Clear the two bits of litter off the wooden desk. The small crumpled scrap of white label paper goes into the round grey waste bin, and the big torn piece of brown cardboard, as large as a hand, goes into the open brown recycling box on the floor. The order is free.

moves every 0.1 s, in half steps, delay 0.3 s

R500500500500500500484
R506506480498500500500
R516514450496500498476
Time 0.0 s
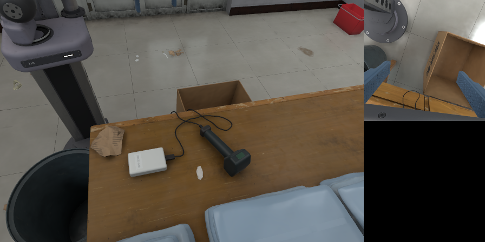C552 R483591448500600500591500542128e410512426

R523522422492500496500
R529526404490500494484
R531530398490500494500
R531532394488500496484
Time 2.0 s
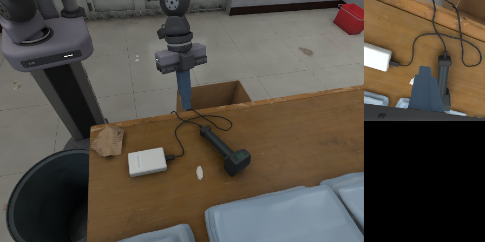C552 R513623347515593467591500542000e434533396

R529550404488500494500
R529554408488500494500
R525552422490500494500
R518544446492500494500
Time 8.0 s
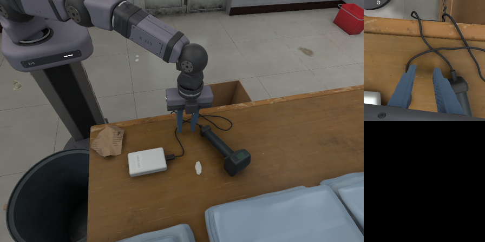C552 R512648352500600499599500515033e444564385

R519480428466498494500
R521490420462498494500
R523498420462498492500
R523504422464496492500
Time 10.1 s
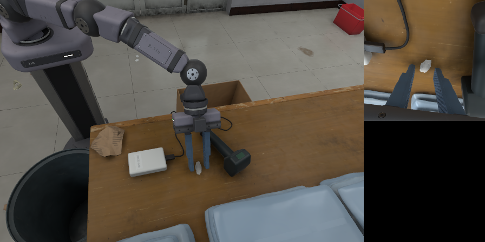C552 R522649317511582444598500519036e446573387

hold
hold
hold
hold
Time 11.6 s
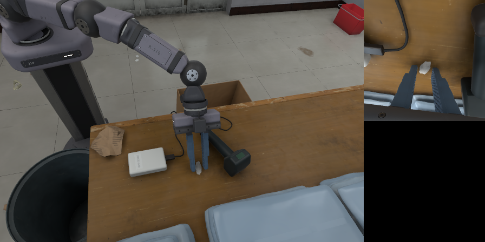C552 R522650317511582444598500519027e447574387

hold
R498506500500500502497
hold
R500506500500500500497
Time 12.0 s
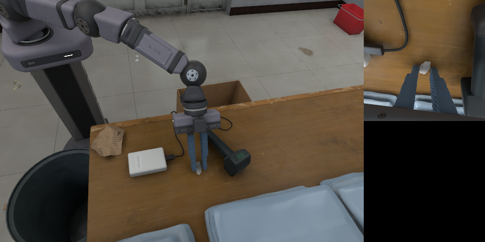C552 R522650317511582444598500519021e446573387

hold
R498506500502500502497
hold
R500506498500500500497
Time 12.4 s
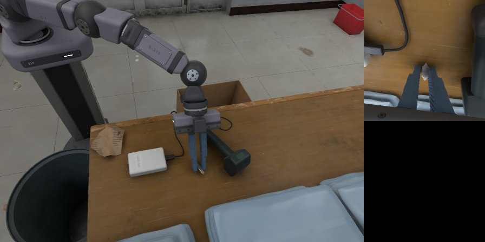C552 R522650317511582444598500519016e446573387

hold
R498506498500500500497
hold
R498508498
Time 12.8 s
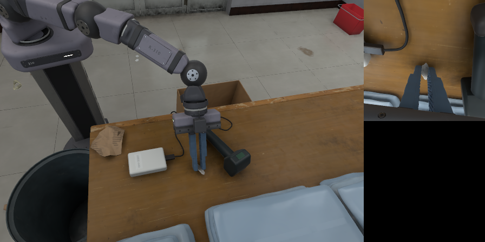C552 R522649317511582444598500519012e446573387

hold
R498508498500500502497
hold
hold
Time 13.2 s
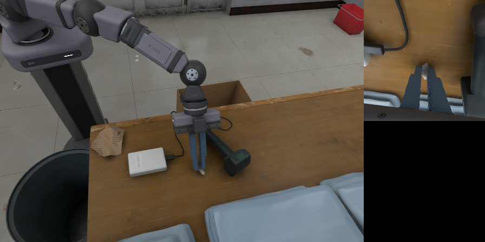C552 R522649317512582444598499519011e446572387

R494500498502502502500
R490484498
R488462498502502502500
R492444498500502500497
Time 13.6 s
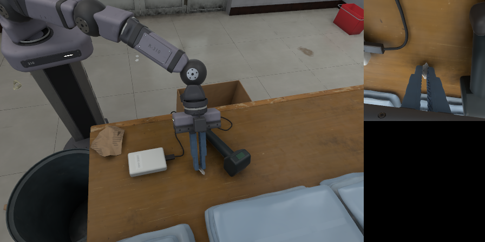C552 R522649317512582444598500520010e446572387

R496460500
hold
hold
hold
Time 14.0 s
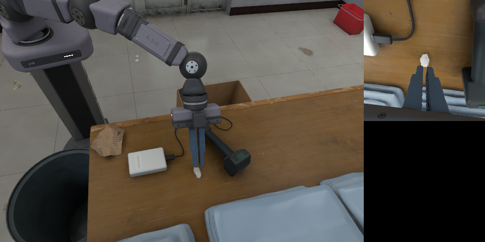C552 R520640317510582444598500518000e445564387

R508518470496490498514
R516536444490480498500
R514544448490482498500
R510534472494488496500
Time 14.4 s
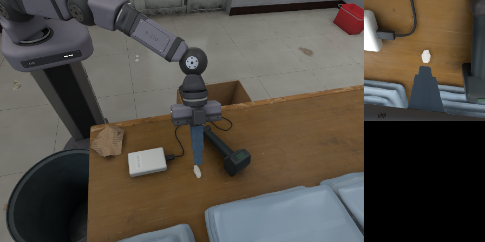C552 R521640316511582444598500519000e445566386

R504518488
hold
R502502500500498500500
hold
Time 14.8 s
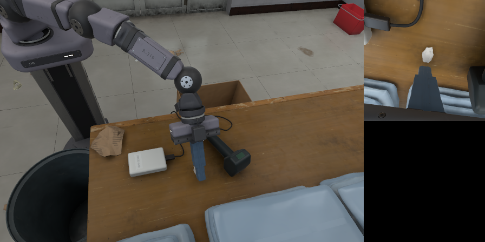C552 R523648307519579441595500530009e444572382

hold
hold
R498504504
R496508510500502502500
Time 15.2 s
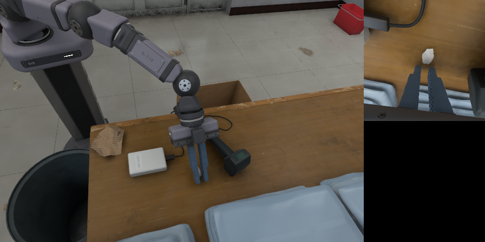C552 R523649307519579441595500531014e444572382

R496506516504504502500
R494504524510506504500
R492504536516506504500
R490504544518508506500
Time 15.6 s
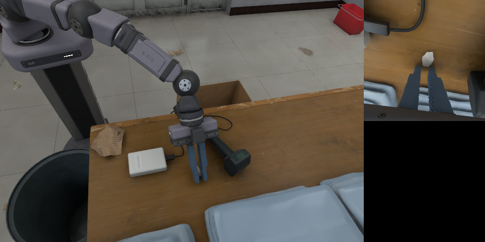C552 R522650308518579442596500530014e445571383

R488504550520508506500
R490504550520508506500
R490504552520506506500
R490504552520502506500
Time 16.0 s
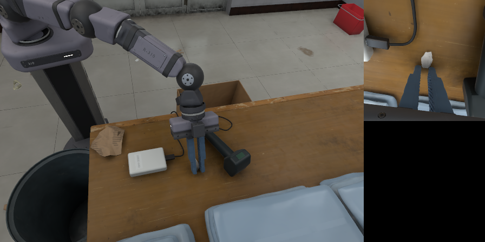C552 R521650317512587452597500524014e445571384

R488504552522500504500
R488504552522500504500
R486504548520500506500
R486504548518500506500
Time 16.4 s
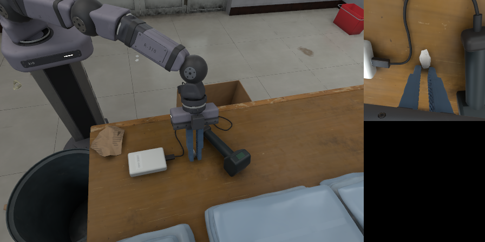C552 R518650329508594465598500522014e445569385

R484504548518500504500
R484504544516500504500
R488504536514500504500
R492504526510500502500
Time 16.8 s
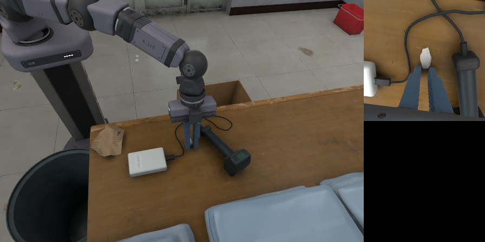C552 R515651339505598479598500522014e445565386

R494502514
R498502506502500500500
hold
hold
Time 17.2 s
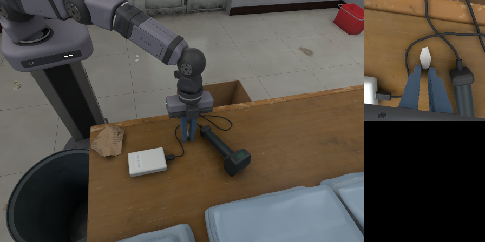C552 R513651345503599487598500522014e444562386

R500500498500500500516
R500498498500498500500
R498498506504492502500
R496498518512486504500
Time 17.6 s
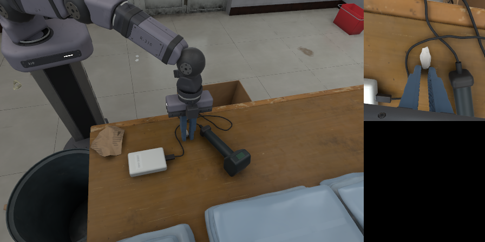C552 R513651346503599488598500522028e444563386

R494500526516482504500
R492502526514482504500
R494502518510488504500
R498504508
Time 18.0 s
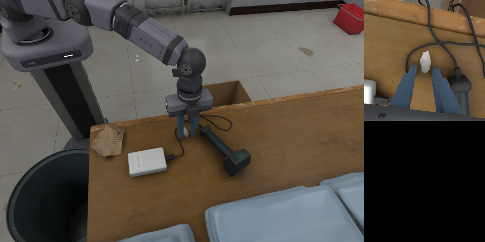C552 R513651349501600495595500531030e444565385

R498506502
hold
hold
R500506500
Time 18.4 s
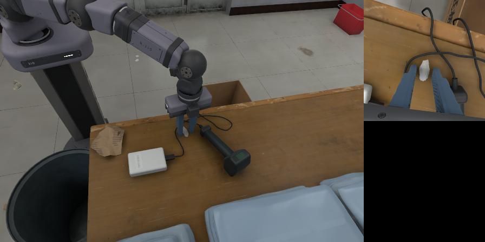C552 R512651351500600500593500536030e445566384

R500508500502500500497
hold
R500508500500500500497
hold
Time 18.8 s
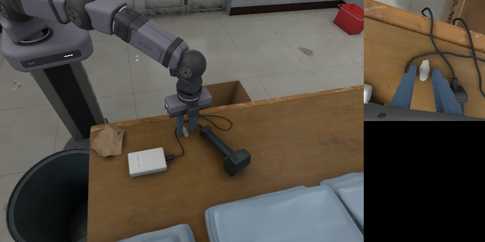C552 R512651351500600500593500536028e444567384

R502508502500500500497
hold
R502508502500500500497
hold
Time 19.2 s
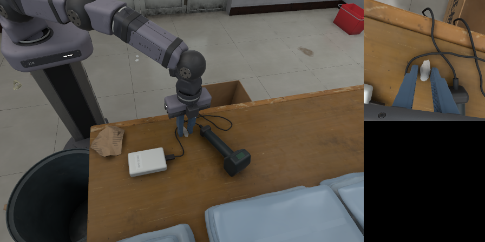C552 R511651351500600500593500536022e444567384

R502508500500500500497
hold
hold
R500508500500500500497
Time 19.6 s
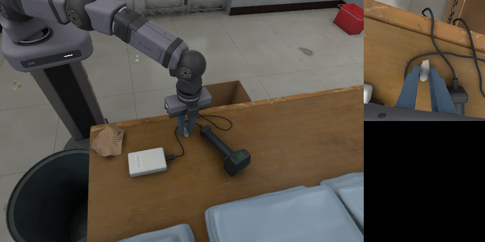C552 R512651351500600500593500536019e445567384

hold
hold
R500492500500502500500
R498476500
R498452498
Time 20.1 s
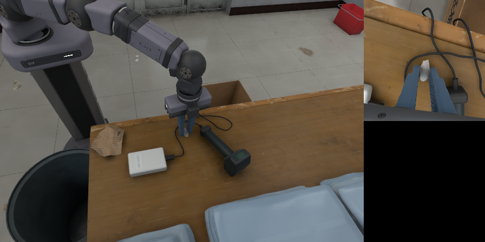C552 R512651351500600500593500536019e445567384

R494442496
R496460496
hold
R500500500
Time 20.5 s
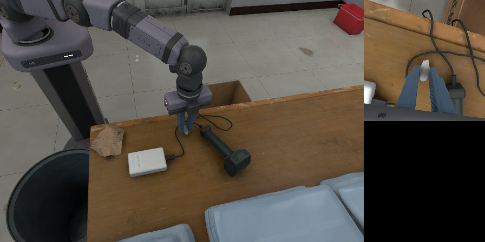C552 R511644351500600500594500535019e443561384

hold
R496498500
R476494494500502500500
R452488488500504500500
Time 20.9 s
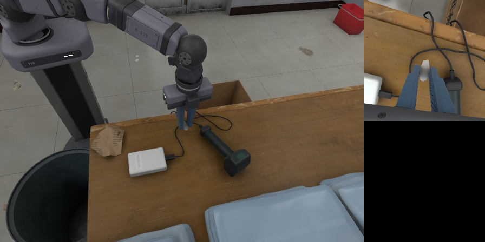C552 R511641351500600500594500535019e443560384

R430484485500504500500
R410482481500506500500
R396482477500506500500
R388486473500506502500
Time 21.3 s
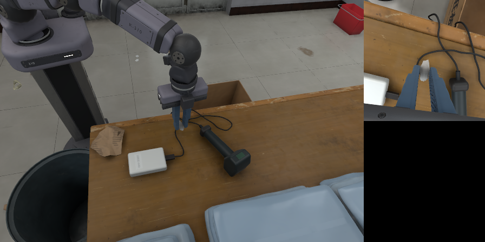C552 R504639349500600500594500534019e437547384

R390490471500506502500
R392492469500506502500
R392494469500506502500
R392498469500506502500
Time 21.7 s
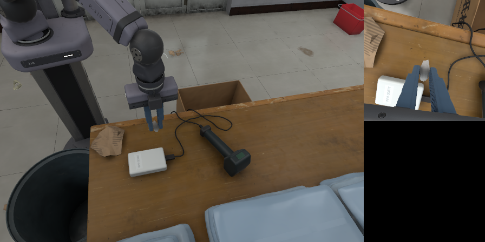C552 R481636344501600500596499529019e423530383

R394500467500508502500
R392504465500508502500
R394512465500506502500
R396520467500506502500
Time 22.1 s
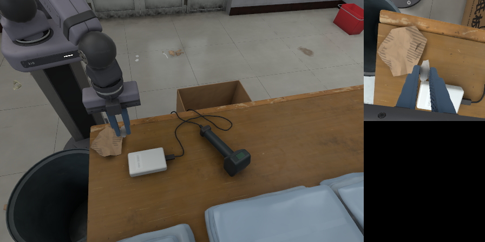C552 R458635337501600500597499525019e411521382

R400530467500506502500
R404544465500506502500
R412560467500506502500
R422572471500508502500
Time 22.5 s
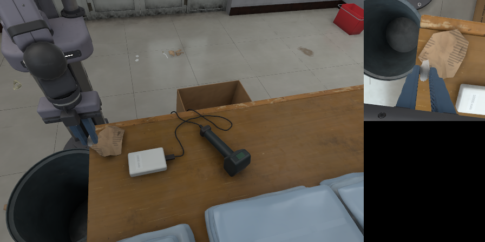C552 R435638329501600500598500520019e402519378

R434584473500508500500
R446594474498506500500
R456600476498506502500
R464602480498506502500
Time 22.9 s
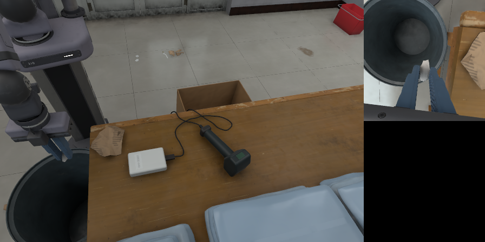C552 R416652323500600501599500514019e397526368

R472606484498506500500
R478608486498506500500
R484608488498508500500
R488610490500508500500
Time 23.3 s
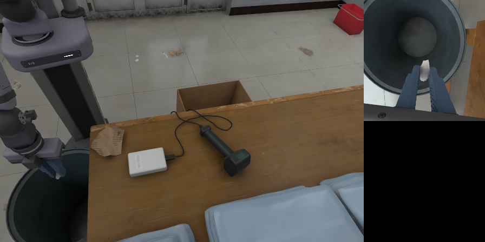C552 R407674318500600500599500510019e396541355

R490610492500506500500
R494610492498506500500
R498610496498506500500
R500610498498506500500
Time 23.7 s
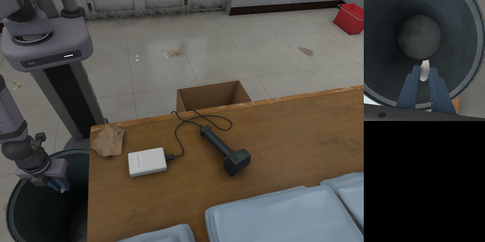C552 R404698315500600501600500505019e396561346

R502596500
R502576502498502500500
R502546502
R502520502
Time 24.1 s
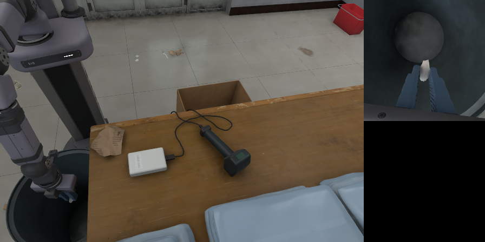C552 R403722315500600501600500500019e396584344

hold
hold
hold
R500498500500500500527
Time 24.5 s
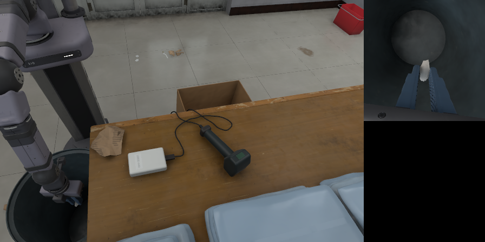C552 R404731315500600500600500500019e396590345

hold
hold
hold
hold
hold
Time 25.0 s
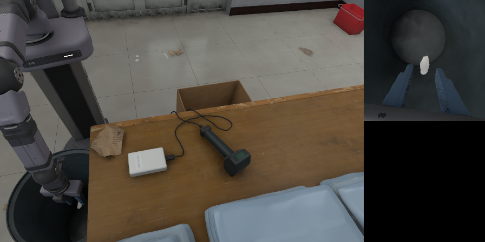C552 R404730315500600500600500500046e396590345

hold
R500470498500500500508
R500436496500500498516
R500410496
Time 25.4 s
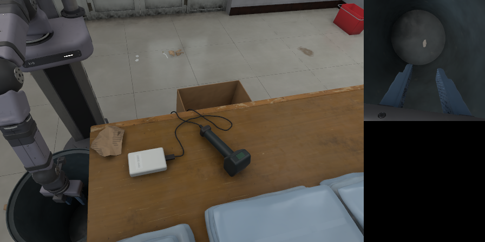C552 R404730315500600500600500500046e396590345

R500398502502500500508
R502394504
R500394508502498500507
R498394510
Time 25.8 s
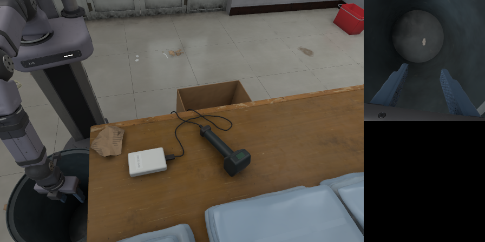C552 R404715314501600499600499500070e396572345

R498394510500500500508
R498394510
R498394510502500502508
R500394510
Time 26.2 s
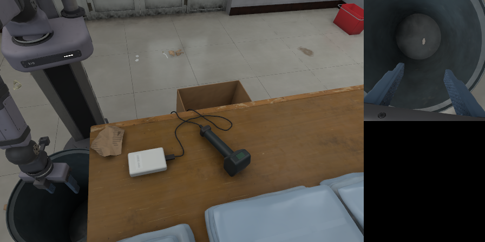C552 R404692316501600500600499501085e395550350

R504396512502500500508
R512396516
R522398518502500500507
R536406520
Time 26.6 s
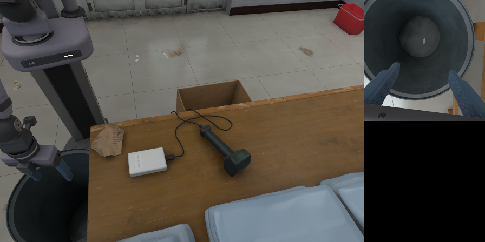C552 R404669319500600500600500501101e393532361

R552414526502498500503
R570430531
R584450533
R594472535
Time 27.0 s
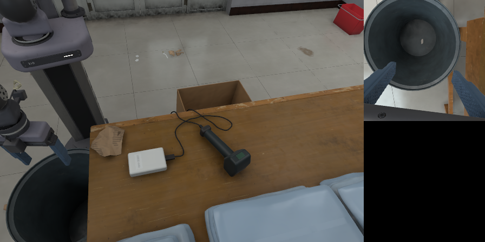C552 R410647323500600500600500501111e393520374

R598490537
R598510537
R592524535
R574532527
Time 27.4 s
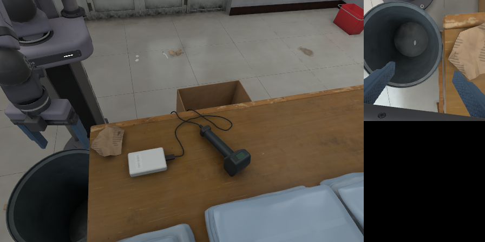C552 R428638330500600500600500501111e401517381

R550530518
R524518508
R506506502
hold
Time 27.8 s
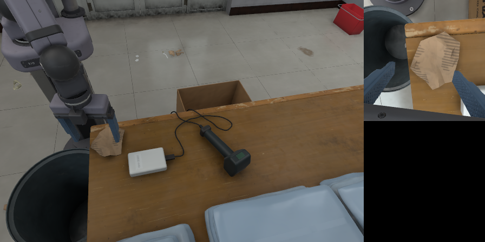C552 R446643337500600500600500501111e410522380

hold
R500500500
R502502502498506500500
R502506506498514500500
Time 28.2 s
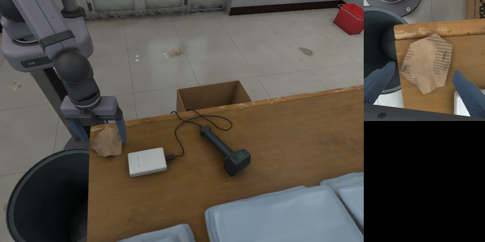C552 R448644338500600501600500501111e410522380

R502508508500516500500
R502510508500516500500
R504510506500518500500
R502508504500514500500
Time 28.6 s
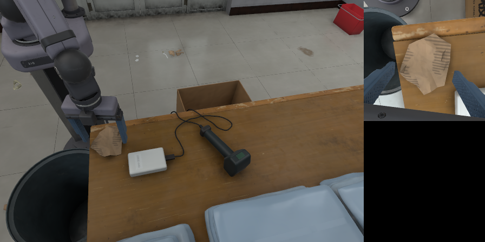C552 R448645338500600500600500495111e411522380

R502510502
R500512502
R500512500
R500512500
